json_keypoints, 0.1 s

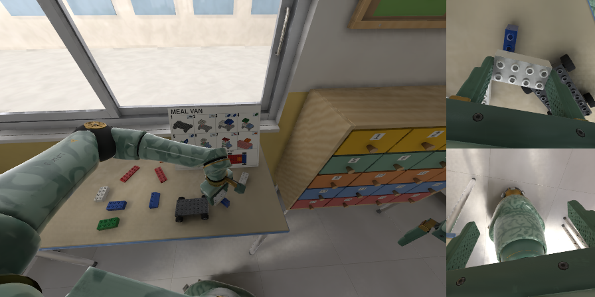R 295 -440 201, -16 1 -99, -76 -64 12, 110. L 421 89 81, 2 -1 -100, -84 54 -2, 62. Base. Camera 161 16 615, 68 14 -72, 20 -98 0
{"right": {"points": [314.1, -441.3, 319.9, 345.0, -399.0, 193.8, 245.9, -481.8, 208.8]}, "left": {"points": [418.6, 89.9, 200.6, 386.0, 110.6, 79.7, 455.4, 66.4, 81.5]}, "base": [0.0, 0.0, 0.000]}

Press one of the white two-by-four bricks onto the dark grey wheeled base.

{"right": {"points": [314.1, -441.2, 319.9, 344.9, -399.1, 193.8, 245.9, -481.9, 208.9]}, "left": {"points": [399.2, 141.0, 198.2, 375.3, 167.0, 78.0, 423.8, 113.1, 78.5]}, "base": [-0.1, -0.1, 0.000]}
